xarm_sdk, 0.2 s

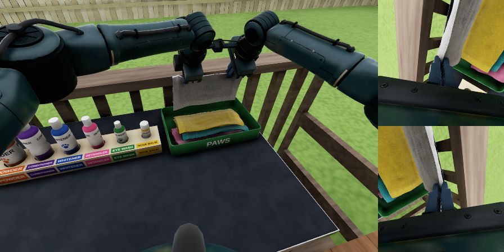R 702 -141 201, 57 14 -81, 78 21 59, 4. L 666 11 202, 56 15 -81, -79 -20 -58, 4. Base. Head 0 42. Camera 113 0 486, 74 0 -67, 0 -100 0
right.set_servo_cartesian([701.5, -140.5, 200.6, 144.0, 0.4, 104.4])
right.set_gripper_position(34)
left.set_servo_cartesian([665.9, 10.7, 201.7, -144.4, 0.0, -75.4])
left.set_gripper_position(34)
base.move(0.0, 0.0, 0.0)
head.move(-0.1, 41.9)

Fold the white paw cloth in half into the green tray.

right.set_servo_cartesian([719.2, -136.5, 195.3, 141.9, 0.4, 103.9])
right.set_gripper_position(32)
left.set_servo_cartesian([684.5, 15.6, 195.4, -142.3, 0.0, -75.4])
base.move(0.0, 0.1, 0.0)
head.move(-0.2, 42.0)
